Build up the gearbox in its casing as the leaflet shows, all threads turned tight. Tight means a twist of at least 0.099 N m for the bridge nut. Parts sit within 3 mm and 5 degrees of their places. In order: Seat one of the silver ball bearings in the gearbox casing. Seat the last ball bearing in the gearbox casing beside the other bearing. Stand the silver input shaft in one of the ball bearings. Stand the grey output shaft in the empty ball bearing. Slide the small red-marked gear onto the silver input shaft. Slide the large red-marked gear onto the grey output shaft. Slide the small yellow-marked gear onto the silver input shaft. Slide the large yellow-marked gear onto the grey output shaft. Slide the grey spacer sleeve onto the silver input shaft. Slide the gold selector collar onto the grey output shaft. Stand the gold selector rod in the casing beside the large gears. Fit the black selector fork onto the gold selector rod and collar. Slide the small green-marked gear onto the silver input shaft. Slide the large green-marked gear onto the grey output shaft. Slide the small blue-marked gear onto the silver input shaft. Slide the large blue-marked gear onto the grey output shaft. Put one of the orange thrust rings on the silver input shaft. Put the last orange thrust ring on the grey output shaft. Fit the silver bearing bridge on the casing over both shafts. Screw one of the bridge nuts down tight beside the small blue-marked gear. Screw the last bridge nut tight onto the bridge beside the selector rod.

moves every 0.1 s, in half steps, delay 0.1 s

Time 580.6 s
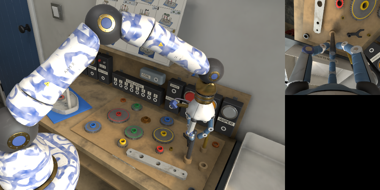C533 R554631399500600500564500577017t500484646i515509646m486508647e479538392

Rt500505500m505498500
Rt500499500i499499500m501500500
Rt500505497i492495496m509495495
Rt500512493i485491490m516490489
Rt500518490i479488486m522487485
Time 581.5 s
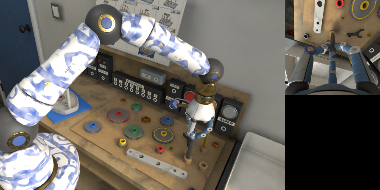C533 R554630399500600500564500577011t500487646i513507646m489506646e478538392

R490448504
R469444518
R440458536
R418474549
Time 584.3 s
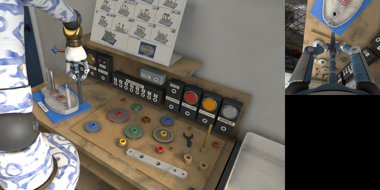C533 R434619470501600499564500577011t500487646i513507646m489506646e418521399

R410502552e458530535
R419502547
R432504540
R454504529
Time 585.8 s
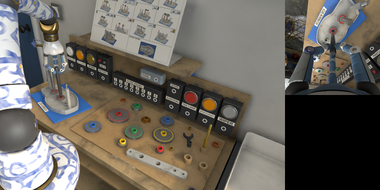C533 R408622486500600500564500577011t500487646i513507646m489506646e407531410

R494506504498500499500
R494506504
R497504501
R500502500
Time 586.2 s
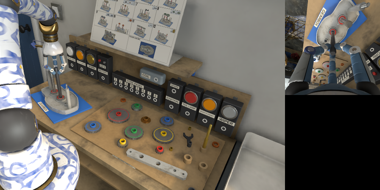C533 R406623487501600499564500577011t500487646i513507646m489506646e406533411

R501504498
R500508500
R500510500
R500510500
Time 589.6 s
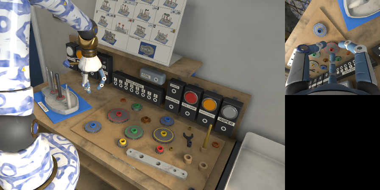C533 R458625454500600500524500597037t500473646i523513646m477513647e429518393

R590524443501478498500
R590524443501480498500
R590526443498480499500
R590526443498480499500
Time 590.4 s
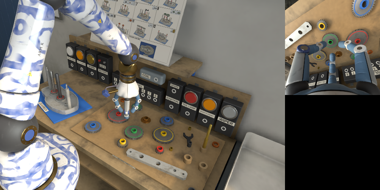C533 R495636430500600500494500600037t500473646i523513646m477513647e445520392

R590526443500480500500e553522506
R590526443501478498500
R588530443501478498500
R584534446501480498500
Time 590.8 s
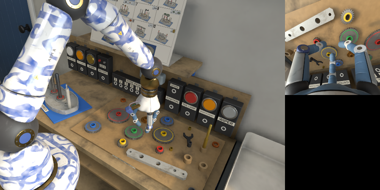C533 R514642418499600500478500598037t500473646i523513646m477513647e457525393

R569538457501484498500
R549538470499486497500
R526530483499492497500
R511520494
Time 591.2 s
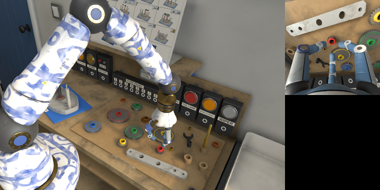C533 R528650409500600500466500594037t500473646i523513646m477513647e470531392

R503510497
R500504500
hold
hold
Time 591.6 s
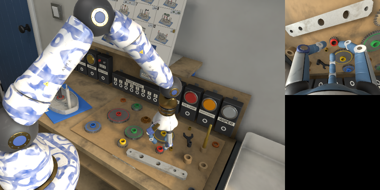C533 R529652409500600500466500594037t500473646i523513646m477513647e473533392

hold
R500510500
R497520501500498500500
R497528501
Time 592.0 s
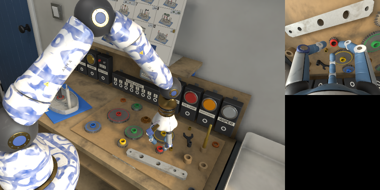C533 R529654409500600500466500594037t500473646i523513646m477513647e473533393

R498530499
R500526500
R500518500
R500512500
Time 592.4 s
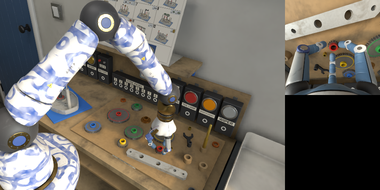C533 R528660409500600500465500594037t500473646i523513646m477513647e476536394

R500508500
hold
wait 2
Rt500504500i497498500m505497500
hold
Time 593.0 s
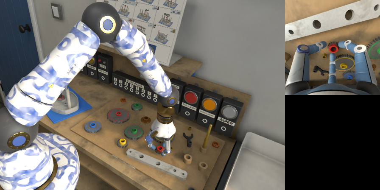C533 R528661409500600500465500594037t500474646i523513646m477513647e476537394

Rt500504500i497498500m505497500
Rt500504500i496498500m505497499
Rt500504500m505497499
Rt500504500i496498500m502499500
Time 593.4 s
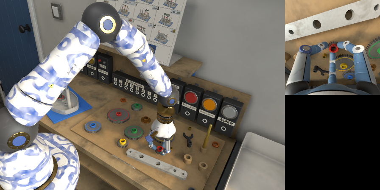C533 R528661409500600500465500594027t500479646i519511646m482510647e476537394

Rt500504500i501500500m500501500
Rt500504500m500501500
Rt500501500i498499499m503499499
Rt500502498i492496497m507496497
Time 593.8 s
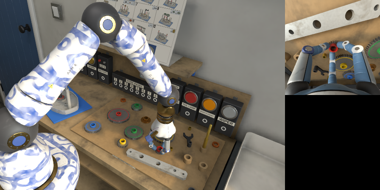C533 R528661409500600500465500594024t500483647i520511647m483510647e476537394

Rt500503498i490495496m509494496
Rt500504498m508496497
Rm508497497
Ri492497497m508498497
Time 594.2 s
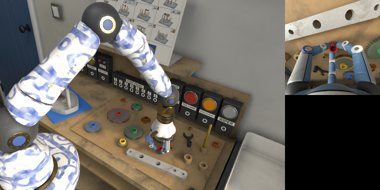C533 R528661409500600500465500594021t500483646i518510646m484508647e476537394

hold
hold
R500488500
R497474501
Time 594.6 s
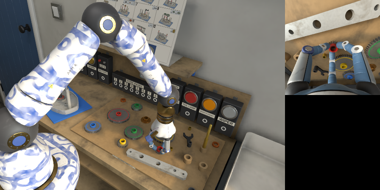C533 R528661409500600500465500594021t500483646i518510646m484508647e476537394

R485462511
R467454523
R445454540
R426458554
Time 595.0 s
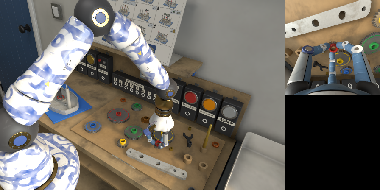C533 R525654412501600500466500594021t500483646i518510646m484508647e471532393

R415466561e436472515
R413474562e438478516
R414476563e444482512
R414476563e448484507
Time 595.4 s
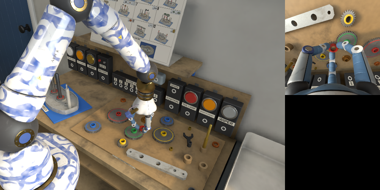C533 R505646426501600500466501594021t500483646i518510646m484508647e454525396

R413476562501500503500e448486505
R414476563
R414476563
R412476564
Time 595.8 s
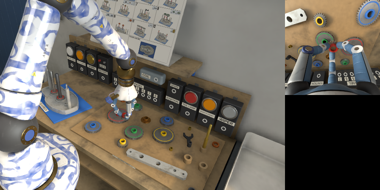C533 R489641438500600500466500594021t500483646i518510646m484508647e446523397

R412476564
R414474564
R414474563
R414476563m509498496
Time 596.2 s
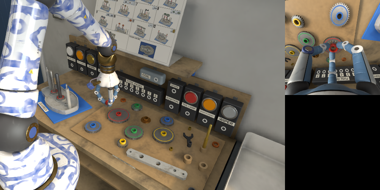C533 R468635454501600500466500594021t500483646i518510646m484508647e434522399

R412476564
R413476562
R413476562
R414476564e462516526
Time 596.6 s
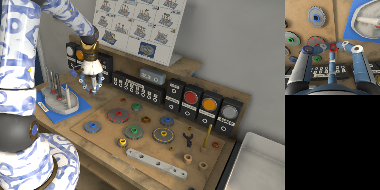C533 R449630467501600500466500594021t500483646i518510646m484509646e427523403

R414476563
R413478562
R413478562
R414476563
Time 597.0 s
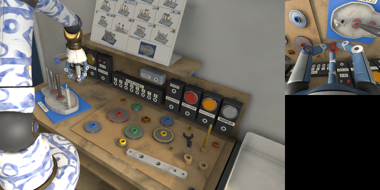C533 R432625479501600500466500594021t500483646i518510646m484509646e421527407

R413478562
R412484557
R423492547
R437500533
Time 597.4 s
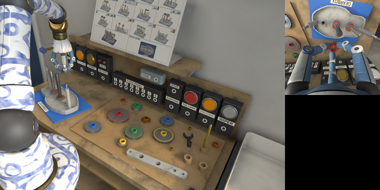C533 R411621494501600500466501594021t500483646i518510646m484509646e412537417

R460504518
R477504510
R490502504
R496502500
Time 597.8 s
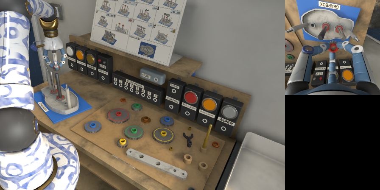C533 R403621498501600500466500594021t500483646i518510646m484509646e410540419

hold
hold
hold
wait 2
R488500502
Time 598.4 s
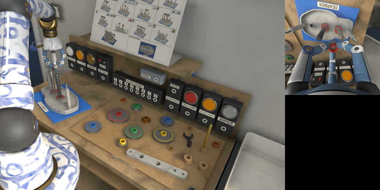C533 R403622498500600500466500594021t500483646i518510646m484509646e410540419

R476500506
R467504508499500502500
R467506508
R478510506502500501500
